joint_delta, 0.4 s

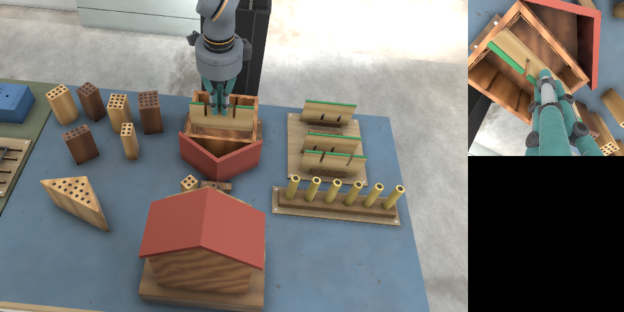R joints 36 -48 41 108 -5 36 -89, 542 -2 969, 0 4 -100, 100 -1 0, 10. Torso joints 873. Base. Camera 1178 40 1666, -58 0 -81, -8 100 6

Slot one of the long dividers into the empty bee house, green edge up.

R515465567480485449558490 B500500500
